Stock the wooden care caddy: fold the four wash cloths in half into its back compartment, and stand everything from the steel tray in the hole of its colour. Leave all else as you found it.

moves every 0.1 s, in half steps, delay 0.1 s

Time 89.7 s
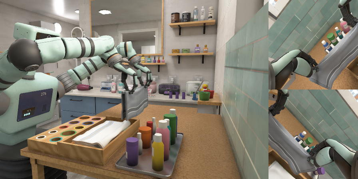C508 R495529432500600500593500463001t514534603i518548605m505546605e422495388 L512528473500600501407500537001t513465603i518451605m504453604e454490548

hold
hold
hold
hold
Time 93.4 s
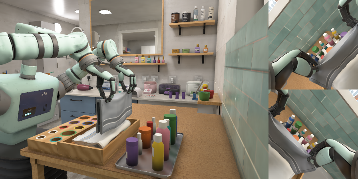C508 R477531400500600500594500465001t514534603i518548605m505546605e400496358 L493531442500600500406500535001t513465603i518451605m504453604e455482524

hold
hold
R502502500 L502500500
R506506500 L506506500
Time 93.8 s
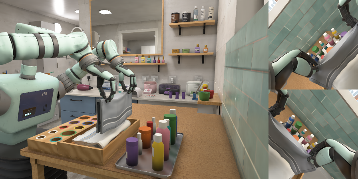C508 R478531400500600500594500465001t514534603i518548605m505546605e401497358 L493531442500600500406500535001t513465603i518451605m504453604e455482524

R510510499 L510512499
R512514499 L512514497
R508520501 L508520499
R498524502 L498524502
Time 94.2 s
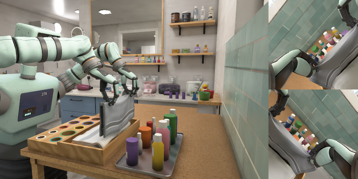C508 R480535400500600500594500465001t514534603i518548605m505546605e402498358 L496535441500600500406500535001t513465603i518451605m504453604e456484523

R485524507500500498500 L485524507
R477520508 L477520510
R473518510 L473518510500498500500
R471520510 L471520510
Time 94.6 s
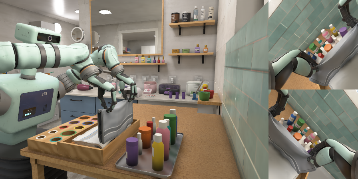C508 R476541402501600500594499465001t514534603i518548605m505546605e401500356 L492540443500600500406500535001t513465603i518451605m504453604e457484524

R473520510 L471520510
R473520510e502516494 L473520510
R473520510 L473520510
R473520508 L473520508
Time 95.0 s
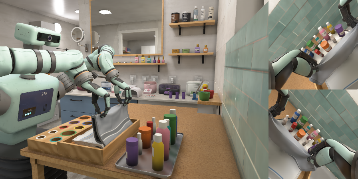C508 R471546403501600500594499465001t514534603i518548605m505546605e400503354 L486546445500600500406500534001t513465603i518451605m504453604e456484526

R473520508500500500500 L473520510500500498500
R473520510500500498500 L473520510
R473520510498500498500 L473520510500500498500
R473520510498500498500 L473520510
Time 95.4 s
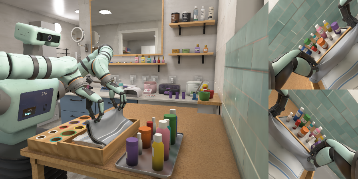C508 R465551405502600499594498465001t514534603i518548606m505546605e399504352 L481551446502600500406502534001t513465603i518451605m504453604e456484526

R473520510 L473520510498500498500
R473520510500500498500 L473520510498500498500
R473520510 L473520510500500498500
R473518510498500498500 L473520510500500498500
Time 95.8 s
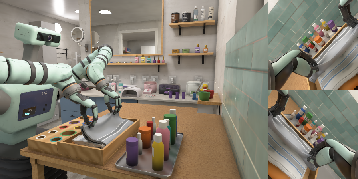C508 R460556407504600499594496465001t514534603i518549606m505546605e398506351 L475556448504600499406504534001t513465603i518451605m504453604e456484526

R473518508 L473520510
R473518508 L473518510500500498500
R475516508500500500500 L475516508
R479514509 L479512507
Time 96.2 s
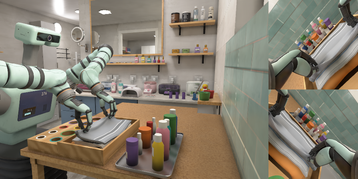C508 R454561409505600498594495465001t514534603i518549606m505546605e398507351 L470561450505600499406505534001t513465603i518451605m504453604e456484525

R485510507 L484510505
R490504505 L488506505
R494500504
hold
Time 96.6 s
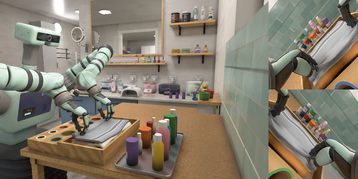C508 R452563410505600498593495465001t514534603i518549606m505546605e399507351 L467563451505600499406505535001t513465603i518451605m504453604e456484524

hold
Rt503530483 L498498502498500500500t504471484
Rt501521490i498484493m499495497 Lt502480490i499516493m500505497
Rt499503498i499497498m498504499 Lt500498498i500503498m500497499
Rt499490501i500507500m498510501 Lt499511501i500494500m500492501
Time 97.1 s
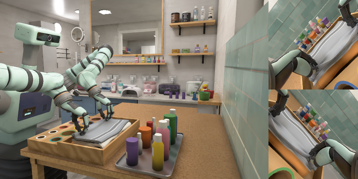C508 R452563410505600498594495465002t514534603i517549606m505547605e399507351 L467563451505600498406505534001t514465603i518451605m503452605e457484524

Rt499487501i501508499m499510500 Lt499513501i499492500m500492501
Rt499487501i500508500m500508501 Lt499514501i499492500m500493501
Rt499493501i500504500m500503500 Lt500507501i500496500m500497500
Rt500499500i500501500 Lt500502500i500499500
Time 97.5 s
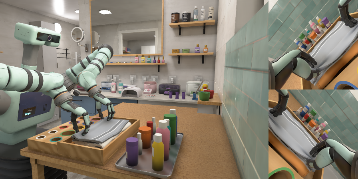C508 R452563410505600498594495465023t513522604i518557605m503557605e399507351 L467563451505600498406505534022t512478604i517443605m503443605e457484524

Ri500499500m500499500
hold
Lt500499500
hold
Lt500495500i500503500m500501500
L498496500t501491498i500505499m500503499
R498488502 L498486500i500505499
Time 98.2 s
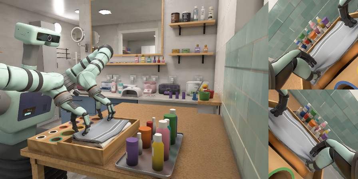C508 R452563410505600498594495465022t513522604i518557605m503557605e399507351 L467563451505600498406505534020t513476604i518444605m503443605e457484524

R498476502 L498476502t500496499
R496464500 L498464502500502500500t500501500i500501500m500501500
R496454498t500496500i500504500m500503500 L500454502i500499501
R497446488500502500500t500491500i500509500m500509500 L510448501t500505501i500497501m500498501
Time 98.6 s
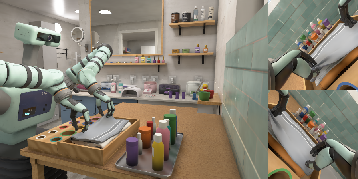C508 R452557410505600499594495465022t513522604i518557605m503557605e396504351 L468557451505600498407505535012t513472603i518448604m503446604e454481527

R498444472t500486500i500514500m500514500 L524446498500502500500t499508502i500493501m500494501
R495458452t500483500i500517500m500517500 L544460495502506500500t499511501i500491500m500492500
R495476433500498502500t500485500i500514500m500514500 L561478492502508502500m500493500
R496486423 L567490491502508502500
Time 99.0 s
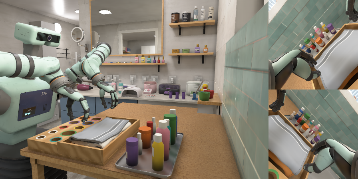C508 R451547401505600499593495465053t513507604i518573605m503573605e385502346 L475548450504600499408504538027t512480604i518440605m503440605e455482531

R496490423500498502500 L569494491500506502500
R496490423500498502500 L569494493500506502500
R496490423500498502500 L569494493500506500500
R493490425500498502500 L569496493500506500500
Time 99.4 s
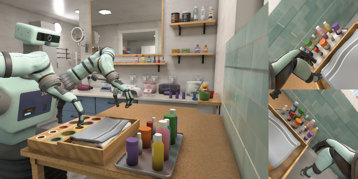C508 R451546384503600499594497466066t513500604i518578605m503578605e370505341 L491547448501600500410501543033t512483604i518438605m503437605e459488531

R495490425500500502500 L569498493500508500500
R495492425500500504500 L569500491500508500500e518526479
R495492427 L569506491500506500500
R497494434 L565512493500506500500
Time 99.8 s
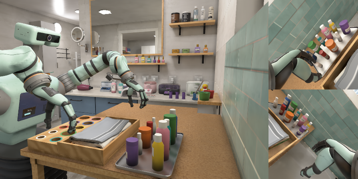C508 R450544367501600500594499467066t513500604i518578605m503578605e360507339 L507547446500600500412500548033t512484604i518438605m503437605e463494527

R498494444500500500500 L555516494
R497496456 L544518495498502498500
R496496466 L532516496498504498500
R498496478 L522512498
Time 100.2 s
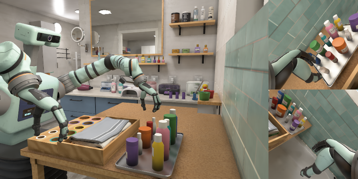C508 R450544354500600500595500467066t513500604i518578605m503578605e356508339 L519552444500600500414499551033t512484604i518438605m503437605e466501523

R499496486 L514508501
L506502502
hold
hold
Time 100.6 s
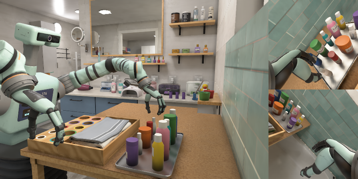C508 R450544351500600500595500467066t513500604i518578605m503578605e356508339 L522553443500600500414500551033t512484604i518438605m503437605e467502522

hold
hold
hold
R500496504
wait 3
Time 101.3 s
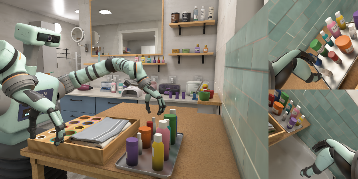C508 R450544352500600500594500467066t513500604i518578605m503578605e356508339 L521553443500600500414500551033t512484604i518438605m503437605e467502522

L498502502
L498508502
L498516502
L498522504
L498522504
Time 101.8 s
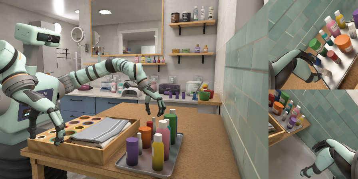C508 R450544352500600500594500467066t513500604i518578605m503578605e356508339 L521557443500600500414500551033t512484604i518438605m503437605e468504522

L498518502
L498514502
L498508504
L498502502
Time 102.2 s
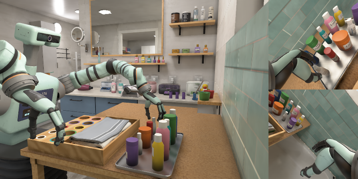C508 R450544352500600500594500467066t513500604i518578605m503578605e356508339 L521561443500600500414500551033t512484604i518438605m503437605e468505522

L498498502
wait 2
Lt501495500i500504500m500504500
hold
Li500504500m500504500
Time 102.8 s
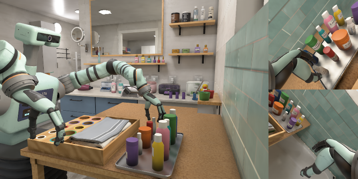C508 R450544352500600500594500467066t513500604i518578605m503578605e356508339 L521561443500600500414500551030t512482604i518439605m503439605e468505522

Lt500497500i500504500m500504500
Lt500497500i500504500m500504500
Li500504500m500504500
Lt500497500i500504500m500504500
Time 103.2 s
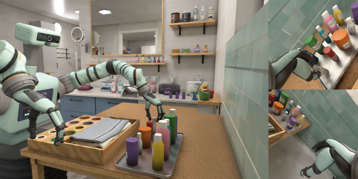C508 R450544352500600500594500467066t513500604i518578605m503578605e356508339 L521561443500600500414500551021t513478604i518444605m503444605e468505522

Lt500497500i500504500m500504500
Lt500497500i500504500m500504500
Lt500497500i500505500m500504500
Lt500497500i500505500m500504500
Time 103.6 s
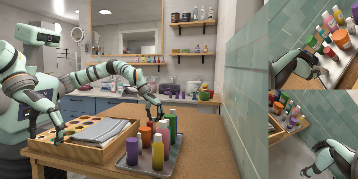C508 R450544352500600500594500467066t513500604i518578605m503578605e356508339 L521561443500600500414500551013t513474604i518449605m503448605e468505522

Lt500496500i500505500m500505500
Lt500501500i500500499m500505500
Li500499499m500505500
Lm500505500
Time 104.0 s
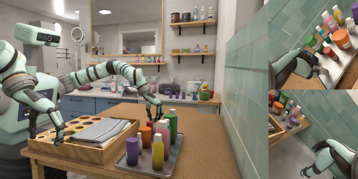C508 R450544352500600500594500467066t513500604i518578605m503578605e356508339 L521561443500600500414500551009t513474605i518451605m503454605e468505522

Lt500495499i500504500m500500499
Lt500489498i500507499m500500499
Lt500492498i500506499
Lt501493498i499506498m500501499
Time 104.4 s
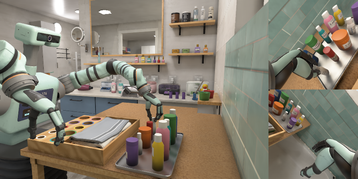C508 R450544352500600500594500467066t513500604i518578605m503578605e356508339 L521561443500600500414500551006t512472604i518452606m503455605e468505522

Lt501492498i499507498m500502499
Li499508497
Lt502491498m500503499
hold
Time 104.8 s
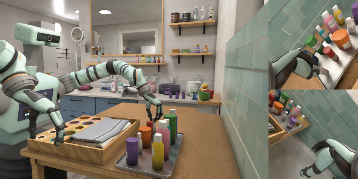C508 R450544352500600500594500467066t513500604i518578605m503578605e356508339 L521561443500600500414500551006t512472604i518452606m503455604e468505522

L498494504
L498486504
L496476504
L492468503m501501500
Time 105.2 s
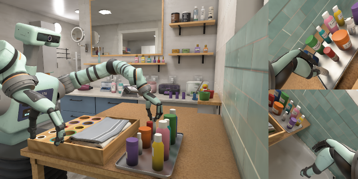C508 R450544352500600500594500467066t513500604i518578605m503578605e356508339 L521560444500600500414500551006t513472605i518452606m503456604e468504522

L488464503500500502500
L488462505e492480497
L483460507
L475456506
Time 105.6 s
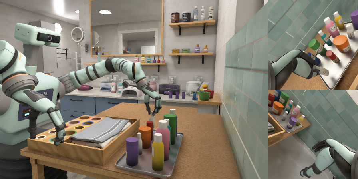C508 R450544352500600500594500467066t513500604i518578605m503578605e356508339 L519552444499600500414500551006t513472605i518452606m504456605e466499524

L470456504t502490497i499508497
L462458499
L452468495500502500500t502489497i499509497
L445480490500504500500t501488496
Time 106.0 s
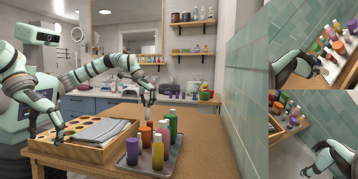C508 R450544352500600500594500467066t513500604i518578605m503578605e356508339 L512544444500600500414500552006t513472605i518452606m504456605e463494526

L437488485500506500500i500510496m500502499
L431494481500508500500t502487496i499511496
L429498479500508502500
L429498479500506502500
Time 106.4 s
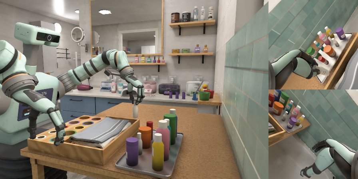C508 R450544352500600500594500467066t513500604i518578605m503578605e356508339 L498542440500600500417500556005t513472604i518452606m504456605e461490526

L427498479500506500500
L427498479500506500500
L427498479502506502500e488482477
L429498479500508502500e484478475
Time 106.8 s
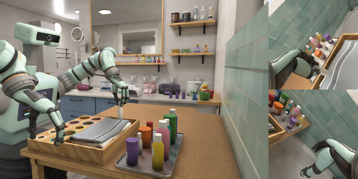C508 R450544352500600500594500467066t513500604i518578605m503578605e356508339 L482542434500600500420500559005t513472604i517452606m504456605e458486522

L429498479500508500500e486482475
L429496481500506500500e488484473
L427498481500506502500e486484471
L427496479500506502500
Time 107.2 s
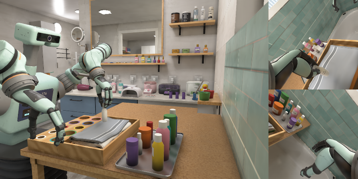C508 R450544352500600500594500467066t513500604i518578605m503578605e356508339 L467542429500600500423500563005t513472604i517451606m504456605e454481516

L429498479500506502500t501487496i500512495
L429498479500508500500
L429498479500508500500
L427498479500506500500
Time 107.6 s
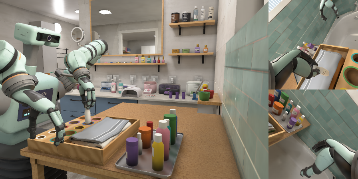C508 R450544352500600500594500467066t513500604i518578605m503578605e356508339 L451542424500600501426500567005t513472604i518452606m504456605e449476509

L427496479498506500500
L429496479498506502500
L431498481500506502500
L431498481500508500500
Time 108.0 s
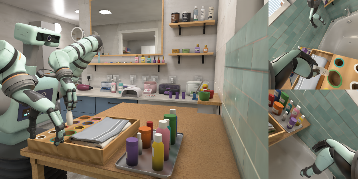C508 R450544352500600500594500467066t513500604i518578605m503578605e356508339 L435543418500600500429500571005t513472605i518452605m504456605e442473500

L435498481500506500500
L443498484500506500500e490506465
L451498486e500514470
L463502491498506502500e496510476
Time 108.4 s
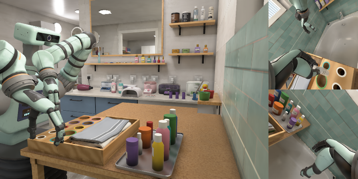C508 R450544352500600500594500467066t513500604i518578605m503578605e356508339 L422543414500600501433500574005t513472605i518452605m504456605e438472493

L468506494e493506481
L474510494500502500500
L480518497t502487495m500501499
L486522499
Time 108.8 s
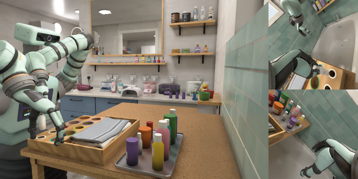C508 R450544352500600500594500467066t513500604i518578605m503578605e356508339 L416545412500600501434500575005t513472605i518452605m504456605e436473489

L492520501
L498514502
L500508502
hold
